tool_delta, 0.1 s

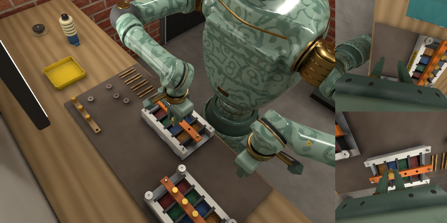R 25 658 427, -1 100 0, -64 -1 77, 17. L 223 642 253, 0 100 1, -76 0 -65, 36. Base. Camera 1597, 1 82 57, 100 -1 0

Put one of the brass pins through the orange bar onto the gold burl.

R472472498500500500495 L505501500500501500500 B500500500
